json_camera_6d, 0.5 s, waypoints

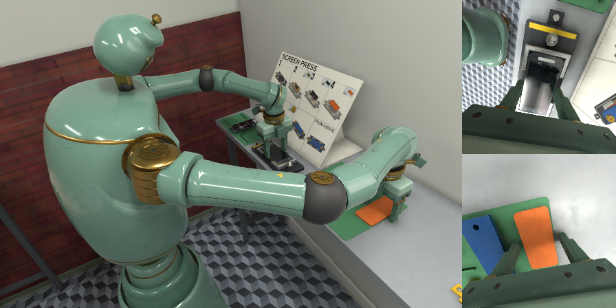R 400 144 818, 13 81 58, 45 47 -76, 76. L 156 -11 1059, 13 82 56, 89 -34 30, 57. Base. Camera 646, -13 -81 -57
{"right": {"position": [0.400, 0.144, 0.818], "rotation": [0.882, -0.358, 0.307, 0.454, 0.469, -0.757], "gripper": 0.076}, "left": {"position": [0.156, -0.011, 1.059], "rotation": [-0.436, -0.461, 0.773, 0.891, -0.343, 0.297], "gripper": 0.057}, "base": [0.000, 0.000, 0.000]}

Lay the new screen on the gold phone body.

{"right": {"position": [0.399, 0.144, 0.817], "rotation": [0.882, -0.358, 0.307, 0.454, 0.469, -0.757], "gripper": 0.076}, "left": {"position": [0.157, -0.007, 1.062], "rotation": [-0.436, -0.461, 0.773, 0.891, -0.345, 0.297], "gripper": 0.047}, "base": [0.000, 0.000, -0.001]}
